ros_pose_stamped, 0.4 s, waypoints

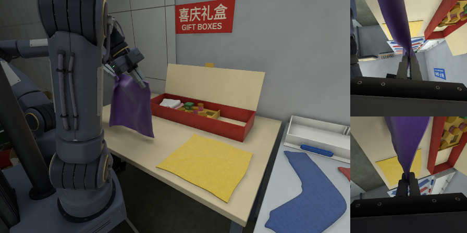R 354 -70 259, 34 -38 -86, 94 15 31, 3. L 327 102 272, 27 -81 -52, 96 19 21, 5. Base. Camera -6 -614 433, 62 65 -44, 72 -70 -3
right_pose: {position: {x: 0.3539, y: -0.0700, z: 0.2591}, orientation: {x: 0.652, y: 0.711, z: -0.025, w: 0.264}}
right_gripper: {position: 0.0031}
left_pose: {position: {x: 0.3270, y: 0.1020, z: 0.2721}, orientation: {x: 0.594, y: 0.639, z: -0.233, w: 0.429}}
left_gripper: {position: 0.0047}
base: {forward: 0.0000, left: 0.0000, turn_left: 0.000}

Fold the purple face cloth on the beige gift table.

right_pose: {position: {x: 0.3547, y: -0.0745, z: 0.2615}, orientation: {x: 0.645, y: 0.713, z: -0.032, w: 0.272}}
right_gripper: {position: 0.0003}
left_pose: {position: {x: 0.3266, y: 0.0986, z: 0.2730}, orientation: {x: 0.598, y: 0.636, z: -0.238, w: 0.427}}
left_gripper: {position: 0.0031}
base: {forward: 0.0000, left: 0.0001, turn_left: 0.000}
